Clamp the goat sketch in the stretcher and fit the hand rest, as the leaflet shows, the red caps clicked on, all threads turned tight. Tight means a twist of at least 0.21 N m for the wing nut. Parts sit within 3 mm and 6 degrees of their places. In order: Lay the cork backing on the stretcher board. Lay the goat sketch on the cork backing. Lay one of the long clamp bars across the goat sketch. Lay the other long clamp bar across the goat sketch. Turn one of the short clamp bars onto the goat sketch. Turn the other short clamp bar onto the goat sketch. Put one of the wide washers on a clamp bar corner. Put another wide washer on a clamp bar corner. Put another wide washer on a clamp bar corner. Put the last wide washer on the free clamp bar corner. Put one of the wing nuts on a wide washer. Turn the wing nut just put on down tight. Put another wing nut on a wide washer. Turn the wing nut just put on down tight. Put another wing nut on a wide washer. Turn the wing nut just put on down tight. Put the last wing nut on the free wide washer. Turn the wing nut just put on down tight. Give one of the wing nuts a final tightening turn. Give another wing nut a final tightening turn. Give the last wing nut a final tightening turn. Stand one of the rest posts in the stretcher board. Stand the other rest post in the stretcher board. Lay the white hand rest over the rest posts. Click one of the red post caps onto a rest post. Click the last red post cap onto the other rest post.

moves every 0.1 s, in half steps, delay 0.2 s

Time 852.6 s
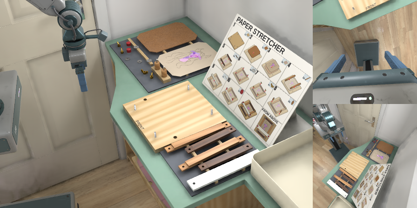C540 R426710537500600500519500402110e364591523

hold
B503500505
B512500516
B525501533
B537502550
R502502504 B545503563
B551503569
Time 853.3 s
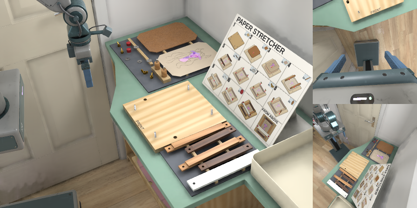C540 R431710544500600500525500403110e368591525

B554504572
B554504572
B551503568
B544502557
B534502545
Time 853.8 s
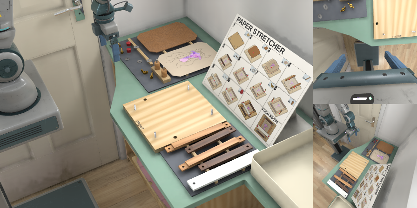C540 R446710578500600500549500413110e389591543

R500498498 B523501531
B511500513
R500498496
hold
hold
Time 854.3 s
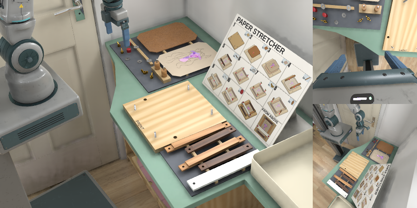C540 R451710596500600500559500419110e399591556

hold
hold
R500500500
hold
hold
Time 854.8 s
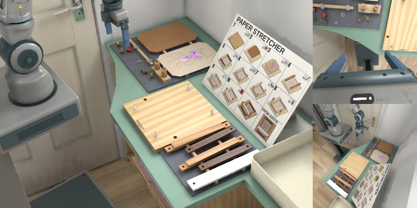C540 R450710595500600500559500419110e399591556

hold
R520510525506502504460
R542520553513504509460
R565532580519504515460
R578538595525506516476
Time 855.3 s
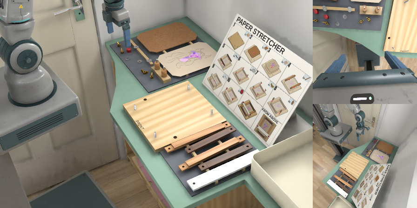C540 R451711597499600502558502419110e401592557

R583540603527506516500
R583540605529506516500
R585538605529508516500
R585538603529508516500
R585538603529506516500
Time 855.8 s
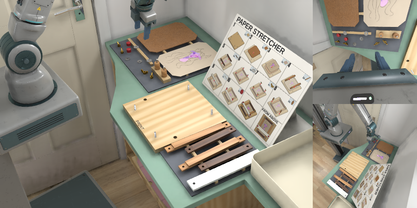C540 R472721623484596524551529419056e426604569

R585538605529506516500
R585540605529508514500
R581548599529508514500
R567568582525506510500
R552588561518504507500
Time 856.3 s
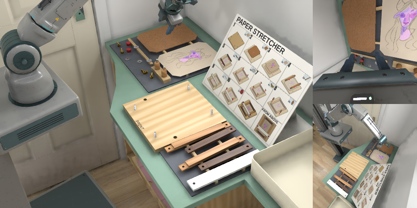C540 R494731650473584547540554426056e451629575

R526586536510502503500
R507570516
R500538502
R500514498
hold
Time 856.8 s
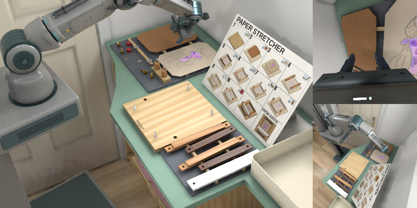C540 R503750661470577556536564432056e463656581

hold
R500500500
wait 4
R496520504504502502500
R493536510506502504500
R491536517
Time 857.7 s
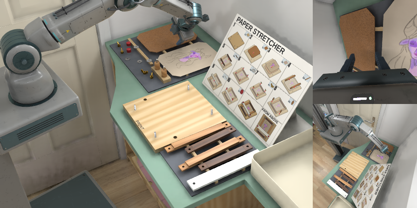C540 R503751661470577557536564432056e463657581

R490520525502500502500
R482508533
R479504539
R477500546
R477500544
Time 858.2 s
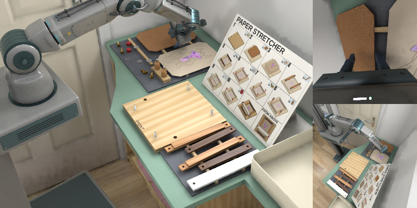C540 R500757667469574559534567434056e464664583

R482500537
R486500529502500500500
R493498514506500502500
R498496502510500505500
R502498500
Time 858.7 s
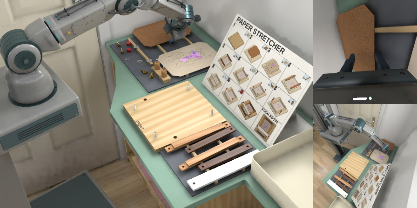C540 R495758677469574560534567434056e461665589

R498498506
R493500510
R493500510
R496500506
hold
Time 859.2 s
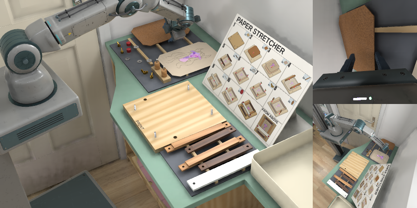C540 R494757678468571563532571437056e462667588

hold
hold
R496500506
R493500512502500500500
R493498512510498505500
R497494508519500509500
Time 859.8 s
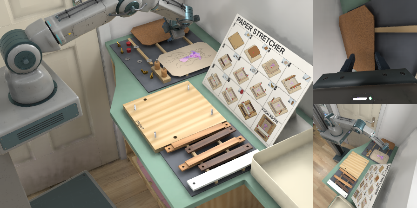C540 R493757679468571563532571437056e462667588

R498490504525500512500
R496488504529500514500
R498488504529500516500
R500488504529500514500
R498488504529500514500
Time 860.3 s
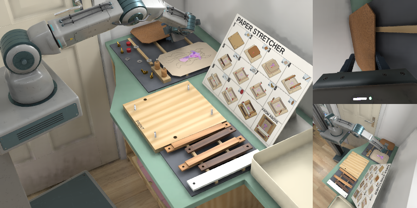C540 R492755681461554574525584452056e466673583

R498488502527500514500
R500492500517500509500
hold
hold
hold
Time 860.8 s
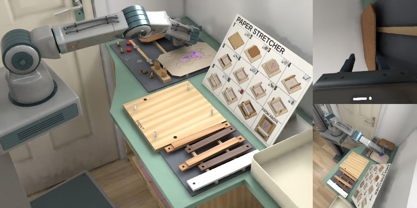C540 R492753682457534583516594469056e469684577

R500502500500500500460
R500502500500500500460
R500500500500500500460
R500500498500500500477
hold
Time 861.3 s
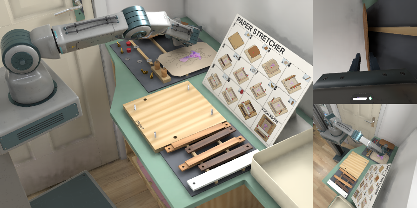C540 R492753682457534583516594470023e469684577

hold
R500494500
R502470498496500498500
R504442494490500495500
R505418490486500493500
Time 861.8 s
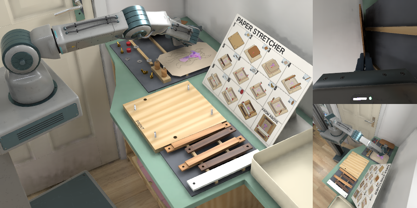C540 R492753682457534583516594469002e469684577

R503412490483500491500
R503408488483500491500
R503408482483500491500
R498410462486500493500
R488418441486498493500
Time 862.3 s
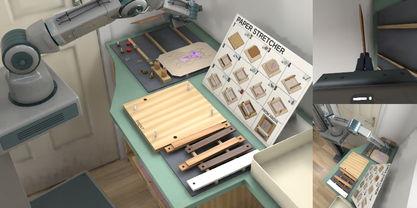C540 R493731679460548578522588457002e467661576

R478440411490498495500
R469464390494500498500
R464486376
R460496372
R458500372
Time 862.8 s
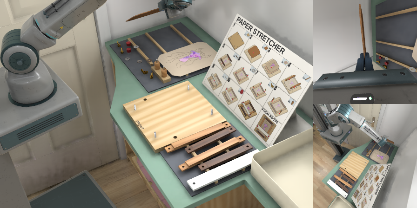C540 R489716662463557573526582449002e460636564

R460500372e471452426
R467500370
R477500369
R487502367500498500500
R497502366
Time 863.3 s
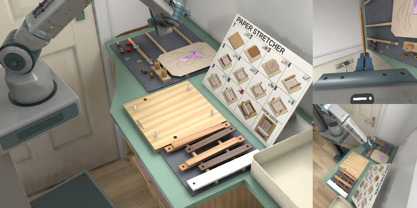C540 R479715625463557573526582449002e453622543

R509500367
R520500368
R531502368
R540502371
R546500373
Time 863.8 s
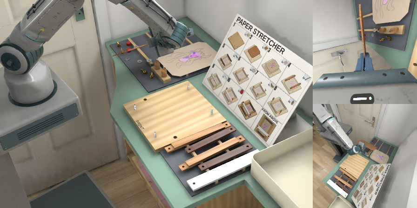C540 R481715594463558573526582449002e447617526

R548502375
R548510377
R548520379
R549540387
R546556401500502500500
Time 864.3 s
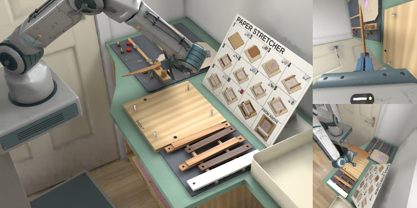C540 R493716558462557573526582449002e449623514

R537558427
R527546450500502498500
R514526475
hold
hold
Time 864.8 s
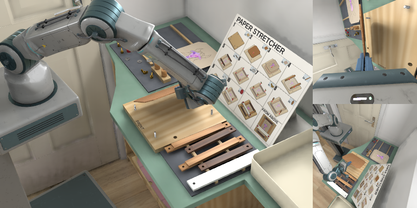C540 R503728539463557573526582449002e456639504

hold
hold
hold
R498498502
hold
hold
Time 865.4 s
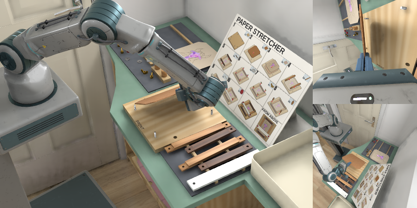C540 R503729538464558573526582449002e456640504

R500500498
hold
R500504500
R498522506500498502500
R497540510
R495542514500498502500
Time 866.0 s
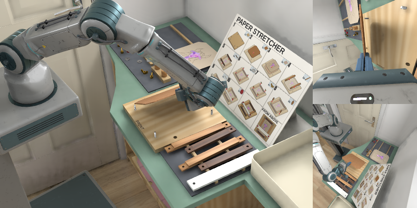C540 R503729538464558573526582449002e456640503

R495532512
R495518508
R498508504498500500540
R498500502500500500540
R498498502500500500537
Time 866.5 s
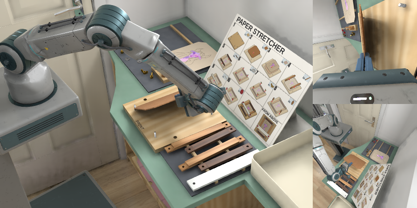C540 R502737540462557573526582449002e459645504

hold
R502502498
R505516488
R510532475
R514540471
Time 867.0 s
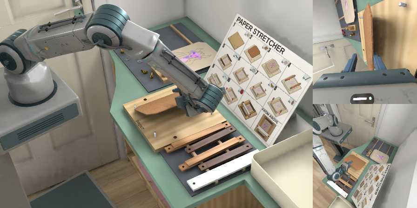C540 R502737541462557573526582449044e459645504

R512540475
R511536481
R509532483
R507530488
R505528490
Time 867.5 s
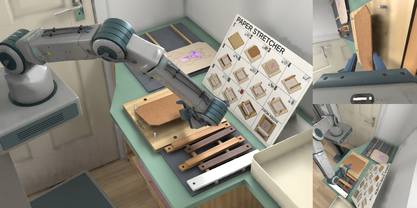C540 R505747535462557573526582449044e462655502

R505522490
R505514488
R507496486
R507480484
R505480490
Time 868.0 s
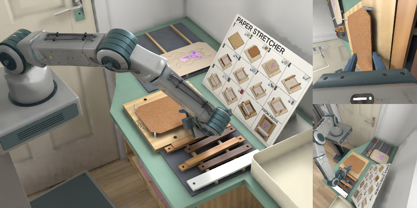C540 R507753531462557573526582449044e463662500

hold
hold
R500500500
R500494500
R500466500
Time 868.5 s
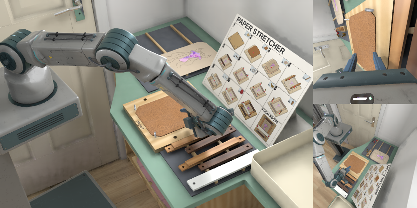C540 R508750529462557573526582449044e463661500

R498436504
R486420529494500496500
R470424562486500493540
R456450593477500487540
R447480610473500486540
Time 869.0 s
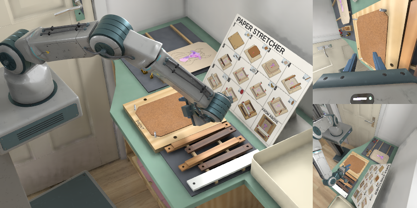C540 R507739531463559572527581448044e460651501

R445500616473500486524
R447504616473498486500
R445504616471500486500
R445502616471500486500
R449502616473500486500
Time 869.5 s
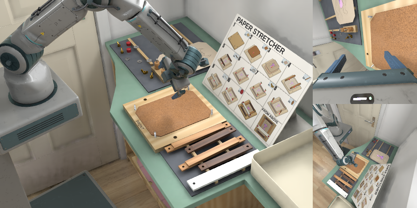C540 R493734561472579554537561430108e451624519

R457504617473500488500
R478504622473500488500
R502502624475500488500
R538500618479500489500
R571500604486500493500
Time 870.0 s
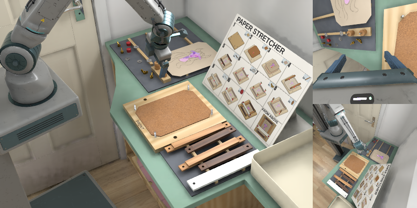C540 R483735592483593533542537417108e443612545

R600500584492500495500
R615502569
R620506558
R618520554
R595552544
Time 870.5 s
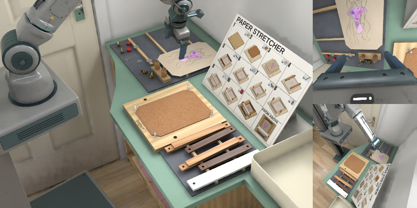C540 R504735616487596524544527414108e449622566

R566582530
R533588514
R512572503
R500540498
hold
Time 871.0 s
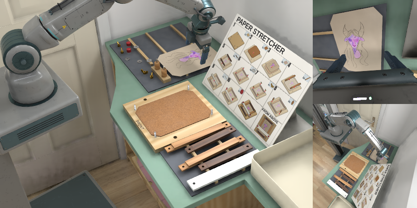C540 R522749624487596524544527414108e462647575

hold
hold
R500512502504498502500
R498522506506498504500
R498524506
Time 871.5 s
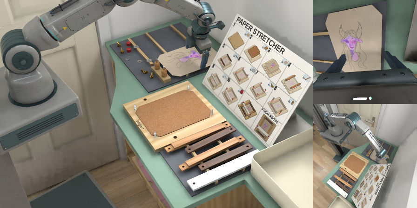C540 R522754624488596525544528415108e463650575

R498516504
hold
R498504502
R496506506494500496500
R493510512488500495500
